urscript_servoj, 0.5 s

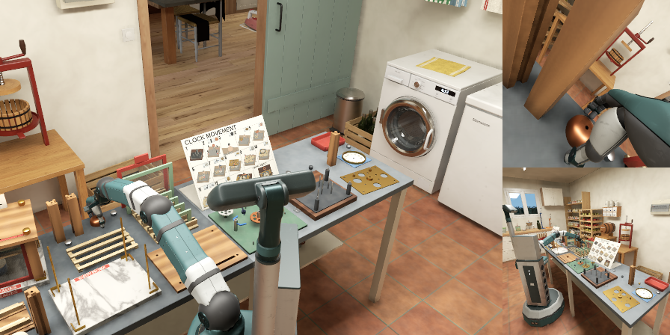R joints 46 55 57 31 0, 599 -530 16, 0 0 -100, 70 -72 0, 73, tips 15 3 125, 21 91 125, 4 91 125. Torso joints 471. Base. Camera -42 900 1186, 3 -85 -53, -100 -5 3
servoj([0.7973, 0.9548, 0.9964, 0.5403, 0.0023])
rq_move(61)
set_thumb([0.015, 0.003, 0.125])
set_index([0.021, 0.091, 0.125])
set_middle([0.004, 0.091, 0.125])
set_torso([0.471])
set_base([0.000, 0.000, 0.0000])

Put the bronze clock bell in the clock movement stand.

rq_move(109)
set_thumb([0.015, 0.011, 0.125])
set_index([0.021, 0.079, 0.125])
set_middle([0.004, 0.081, 0.125])
set_base([0.000, 0.000, -0.0001])
